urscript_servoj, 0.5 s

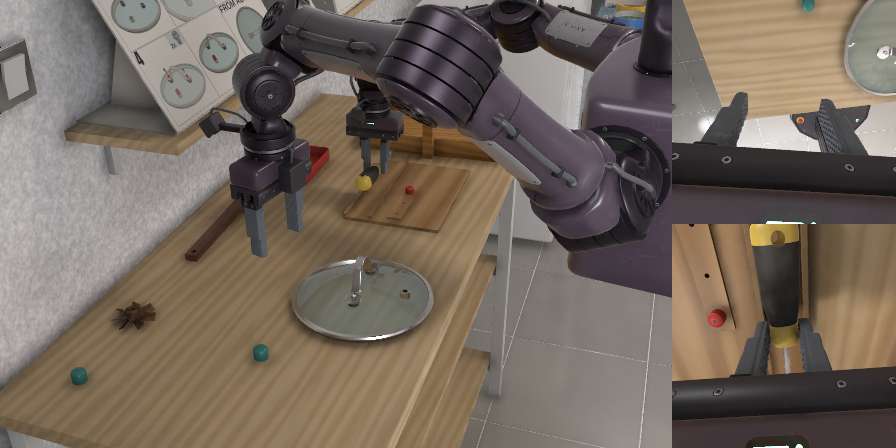R joints 99 24 -128 43 -72 30 13, 644 -327 66, 0 0 -100, 99 14 0, 26. L joints 154 41 -145 102 -76 41 129, 469 297 273, 0 0 -100, -9 -100 0, 66. Torso joints 674. Base. Camera -89 1085 830, 44 -75 -49, -87 -49 -4
servoj([1.7345, 0.4170, -2.2267, 0.7494, -1.2510, 0.5268, 0.2274]) # right
rq_move(194) # right
servoj([2.6853, 0.7081, -2.5392, 1.7869, -1.3284, 0.7220, 2.2510]) # left
rq_move(101) # left
set_torso([0.674])
set_base([0.000, 0.000, 0.0000])

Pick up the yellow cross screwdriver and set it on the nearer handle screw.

servoj([1.9446, 0.5112, -2.1885, 0.9311, -1.3461, 0.6755, 0.2807]) # right
rq_move(255) # right
servoj([2.6865, 0.7065, -2.5388, 1.7854, -1.3300, 0.7241, 2.2500]) # left
set_torso([0.673])
set_base([0.000, 0.000, -0.0001])
